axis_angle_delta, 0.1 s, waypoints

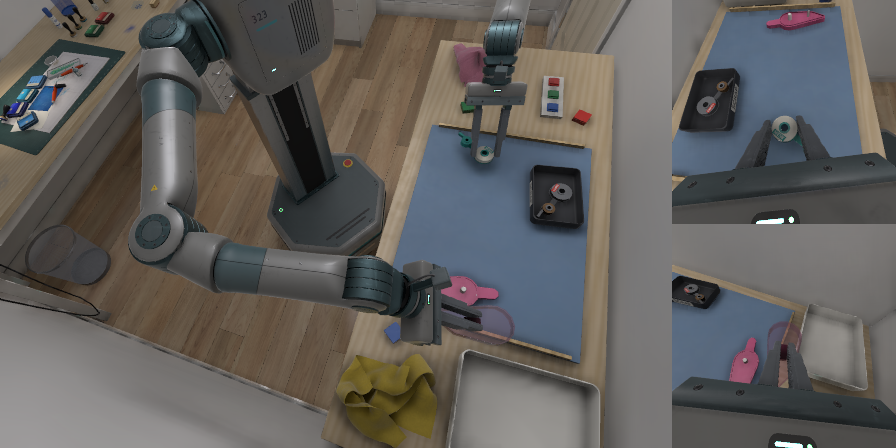R 838 -99 159, 49 52 -71, 73 -68 0, 13. L 552 261 66, 43 -41 -80, -69 -73 0, 46. Base. Camera 852 -301 854, -43 16 -89, 59 80 -14

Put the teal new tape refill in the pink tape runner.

right position: 0.0 0.0 0.0; rotation: 0.15 0.71 0.68 0.6; gripper: 0.0
left position: 6.3 -8.3 3.0; rotation: -0.01 -0.02 1.00 15.0; gripper: 3.6
base: 0.0 0.0 0.0
